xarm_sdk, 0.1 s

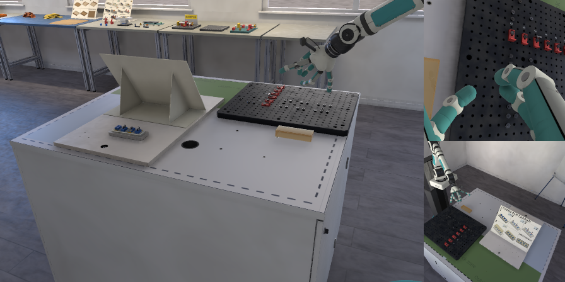R 577 -295 195, 60 -36 -72, -69 -69 -23, 150, tips 0 -118 127, 13 -4 147, 8 11 147, -69 95 129, -29 -10 146. Base. Camera 520 1105 624, 26 -85 -45, -96 -28 -4
arm.set_servo_cartesian([577.3, -295.4, 195.4, -161.9, -41.2, -57.0])
arm.set_gripper_position(807)
arm.move_thumb(0.0, -118.4, 126.7)
arm.move_index(13.4, -4.2, 146.8)
arm.move_middle(8.0, 11.4, 147.0)
arm.move_ring(-68.7, 94.6, 129.5)
arm.move_little(-28.9, -9.7, 146.4)
base.move(0.0, 0.0, 0.0)

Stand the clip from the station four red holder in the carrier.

arm.set_servo_cartesian([577.3, -295.6, 195.3, -161.9, -41.2, -57.0])
arm.set_gripper_position(811)
arm.move_thumb(0.0, -118.5, 126.6)
arm.move_index(13.3, -4.3, 146.8)
arm.move_middle(8.0, 11.3, 147.0)
arm.move_ring(-68.8, 95.0, 128.8)
arm.move_little(-29.0, -9.9, 146.5)
base.move(-6.4, -59.2, 1.6)
